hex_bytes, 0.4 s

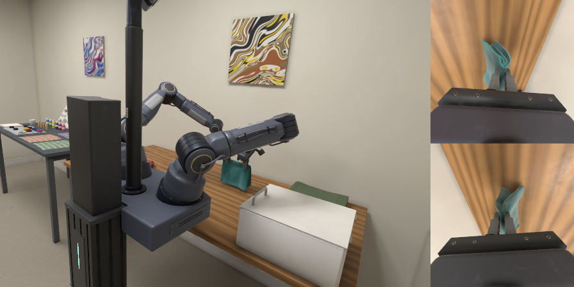R 198 398 1227, 10 90 43, -55 41 -73, 10. L 107 398 1296, 38 90 22, 54 -41 73, 11. Base. Camera 550, 2 23 97, 100 -8 0

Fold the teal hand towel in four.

8118B983A94D7FB7C3EE080A73A8406C480884AEC0800800800
